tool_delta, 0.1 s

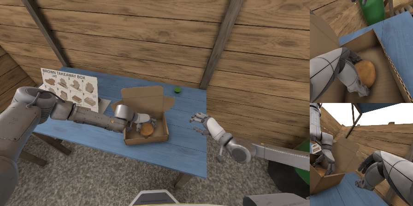R 206 589 349, -46 71 54, -37 -70 61, 29, tips 15 28 134, 25 73 136, 6 74 136, -11 74 131. L -56 745 406, 3 100 -6, -92 0 -38, 93, tips 10 3 134, 25 -105 136, 7 -109 135, -11 -106 131. Base. Camera 764, 0 76 65, 100 0 0

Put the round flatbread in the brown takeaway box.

R500500500500500500499t500500500i500499500m500499500r500499500 L500501501500500500485t498493500i500502500m501502501r500501500 B500500500
